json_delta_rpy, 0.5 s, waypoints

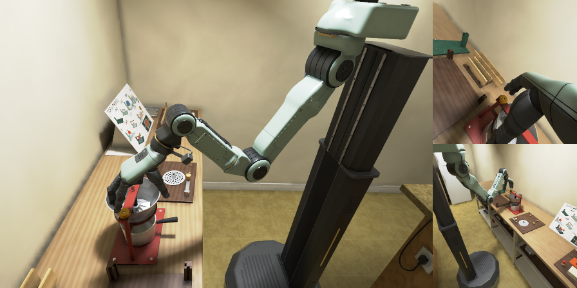R 668 206 280, 0 0 -100, 96 27 0, 115, tips 20 -13 148, 31 125 149, 8 125 150, -14 48 80. Base. Camera 561 740 809, -15 -83 -53, -99 14 7

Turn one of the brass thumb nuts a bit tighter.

{"arm": {"position": {"x": 10.2, "y": 1.9, "z": 16.2}, "rotation": {"roll": -0.1, "pitch": -0.3, "yaw": 16.2}, "grip": 0.76, "thumb": {"thumb_x": -0.3, "thumb_y": 13.5, "thumb_z": 1.7}, "index": {"index_x": -0.1, "index_y": -20.0, "index_z": 1.3}, "middle": {"middle_x": 0.0, "middle_y": -18.6, "middle_z": 0.0}, "ring": {"ring_x": 0.0, "ring_y": -0.7, "ring_z": -0.6}}}
